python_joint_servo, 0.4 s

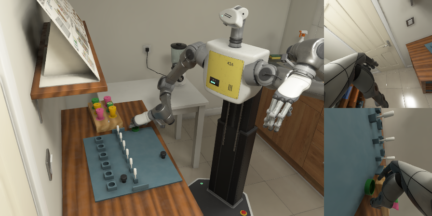R joints -4 43 -46 118 -30 -101 49, 394 -417 904, -15 -70 -70, 96 -26 5, 39, tips 12 13 134, 16 88 136, 6 47 80, -11 44 72. L joints 29 93 12 117 91 -93 36, 510 484 1426, 0 0 -100, -100 0 0, 104, tips 9 10 133, 25 -112 135, 7 -113 135, -11 -113 131. Torso joints 879. Base. Camera 1328 794 1901, -60 -63 -49, -73 68 2
right.servo_j([-0.065, 0.745, -0.799, 2.056, -0.520, -1.771, 0.854])
right.gripper.move(0.039)
right.move_thumb(0.012, 0.013, 0.134)
right.move_index(0.016, 0.088, 0.136)
right.move_middle(0.006, 0.047, 0.080)
right.move_ring(-0.011, 0.044, 0.072)
left.servo_j([0.514, 1.622, 0.207, 2.046, 1.591, -1.626, 0.622])
left.gripper.move(0.104)
left.move_thumb(0.009, 0.010, 0.133)
left.move_index(0.025, -0.112, 0.135)
left.move_middle(0.007, -0.113, 0.135)
left.move_ring(-0.011, -0.113, 0.131)
torso.move(0.879)
base.move(0.000, 0.000, 0.000)

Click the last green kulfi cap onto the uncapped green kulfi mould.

right.servo_j([-0.074, 0.732, -0.814, 1.994, -0.548, -1.717, 0.896])
right.gripper.move(0.030)
right.move_thumb(0.013, 0.020, 0.134)
right.move_index(0.016, 0.080, 0.135)
